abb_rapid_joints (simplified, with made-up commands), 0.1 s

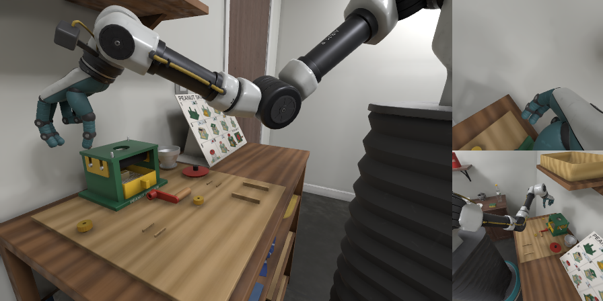R joints 38 20 75 -3 -79 30, 599 -447 195, 4 -2 -100, 80 -60 5, 45, tips 15 17 124, 24 77 125, 6 77 125, -10 41 66, -22 39 60. Torso joints 449. Base. Camera 572 45 303, -53 -79 -29, -83 55 2
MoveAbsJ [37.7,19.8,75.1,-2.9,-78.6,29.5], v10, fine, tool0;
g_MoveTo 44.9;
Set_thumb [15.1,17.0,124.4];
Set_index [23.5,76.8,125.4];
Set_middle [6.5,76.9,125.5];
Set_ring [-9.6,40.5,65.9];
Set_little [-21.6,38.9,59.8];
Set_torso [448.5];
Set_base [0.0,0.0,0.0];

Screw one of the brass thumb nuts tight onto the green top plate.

MoveAbsJ [35.5,20.5,74.4,2.2,-74.6,23.2], v300, fine, tool0;
g_MoveTo 38.0;
Set_thumb [15.1,22.5,123.8];
Set_index [23.5,72.9,125.3];
Set_middle [6.5,73.1,124.9];
Set_ring [-9.7,40.2,65.5];
Set_little [-21.5,38.9,60.0];
Set_base [-0.1,-0.1,0.0];
